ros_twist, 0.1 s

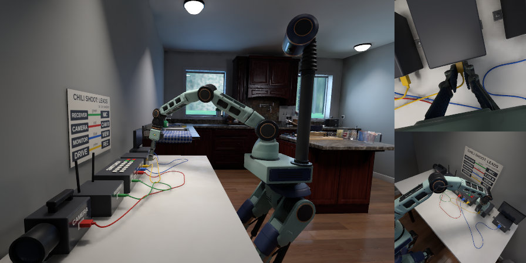R 642 -306 62, 20 0 -98, -5 -100 -1, 16. Base. Camera 512 943 352, -13 -99 -10, -99 13 2

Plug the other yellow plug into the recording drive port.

twist: {linear: {x: 0.004, y: -0.002, z: 0.000}, angular: {x: 0.01, y: 0.02, z: 0.03}}
gripper: {position: 0.035}
cmd_vel: {linear: {x: 0.000, y: 0.000}, angular: {z: 0.00}}
